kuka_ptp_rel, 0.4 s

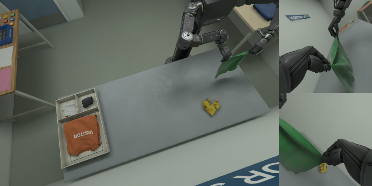R joints 95 37 -103 133 28 -81 96, 488 -52 289, 33 7 -94, 93 16 34, 0, tips 12 34 105, 16 43 106, 2 39 106, -10 38 102, -24 40 92. L joints 98 75 -109 119 125 -23 -44, 480 169 291, 20 -36 -91, -46 79 -42, 0, tips 12 -32 106, 17 -42 105, 4 -40 107, -11 -38 102, -23 -40 92. Torso joints 801. Base. Camera 898 -816 1187, -36 3 -93, 27 96 -7

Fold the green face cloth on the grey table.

R: PTP_REL {A1 -0.22, A2 1.45, A3 -0.29, A4 -0.53, A5 -0.30, A6 1.89, A7 -0.64}
L: PTP_REL {A1 0.44, A2 -1.78, A3 -0.58, A4 -0.77, A5 -1.18, A6 0.54, A7 1.79}
SET_base({forward -39.2, left 90.7, turn_left 0.02})
